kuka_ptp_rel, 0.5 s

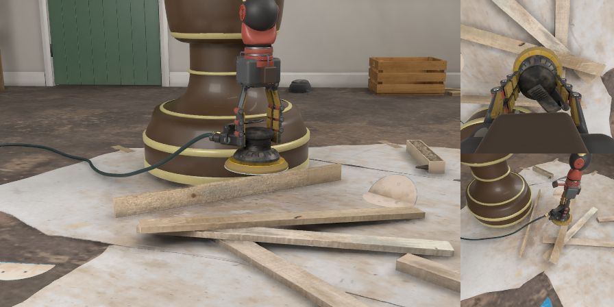R joints -16 83 14 77 -8 5 -15, 535 140 224, 0 -1 -100, 63 -77 1, 78. Torso joints 21. Camera 1802 228 505, -96 -12 -25, -12 99 -1

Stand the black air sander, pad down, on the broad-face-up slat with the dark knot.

PTP_REL {A1 -7.39, A2 10.78, A3 -0.96, A4 -15.82, A5 -6.62, A6 4.20, A7 14.09}
GRIP(62.2)
